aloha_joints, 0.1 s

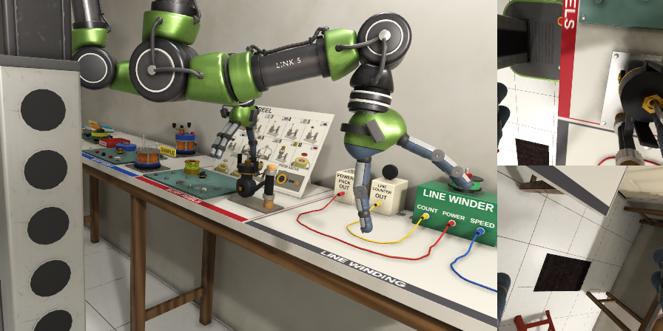R joints 61 -12 118 -8 -111 -2, 235 -555 185, 19 -55 -82, 46 -68 56, 126, tips 0 -75 146, 12 74 147, -12 74 147. L joints -36 0 100 -16 -77 -144, 416 -4 138, -20 0 -98, 98 0 -20, 126, tips 0 78 144, 12 -74 147, -12 -73 147. Torso joints 789. Base. Camera -327 -747 338, 72 67 -21, 69 -72 7
[-0.624, 0.003, 1.746, -0.284, -1.344, -2.512, 1.00, 0.000, 0.078, 0.144, 0.012, -0.074, 0.147, -0.012, -0.073, 0.147, 1.063, -0.212, 2.067, -0.134, -1.945, -0.038, 1.00, 0.000, -0.075, 0.146, 0.012, 0.074, 0.147, -0.012, 0.074, 0.147, 0.789, 0.000, 0.000, 0.000]

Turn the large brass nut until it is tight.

[-0.645, -0.020, 1.769, -0.291, -1.352, -2.491, 1.00, 0.000, 0.074, 0.146, 0.012, -0.074, 0.147, -0.012, -0.074, 0.147, 1.063, -0.213, 2.068, -0.134, -1.945, -0.038, 1.00, 0.000, -0.075, 0.146, 0.012, 0.074, 0.147, -0.012, 0.074, 0.147, 0.789, 0.000, 0.000, 0.000]
